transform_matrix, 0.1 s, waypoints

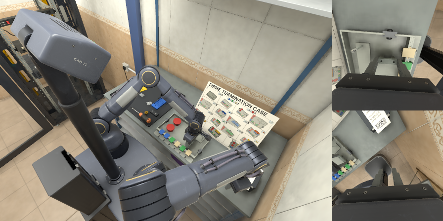R 241 -400 251, 0 0 -100, -50 -86 0, 26. L 397 -140 37, 0 1 -100, -100 -1 0, 53. Base. Camera -74 -364 902, 48 44 -76, 69 -72 2
right matrix: 0.865 -0.502 0.001 0.241 -0.502 -0.865 -0.001 -0.400 0.002 0.000 -1.000 0.251; gripper: 0.026
left matrix: 0.014 -1.000 0.001 0.397 -1.000 -0.014 0.007 -0.140 -0.007 -0.001 -1.000 0.037; gripper: 0.053
base: 0.000 0.000 0.000

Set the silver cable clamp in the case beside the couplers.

right matrix: 0.868 -0.497 0.002 0.242 -0.497 -0.868 0.001 -0.400 0.001 -0.002 -1.000 0.251
left matrix: 0.013 -1.000 0.000 0.397 -1.000 -0.013 0.007 -0.141 -0.007 0.000 -1.000 0.035; gripper: 0.060
base: 0.000 0.000 0.001
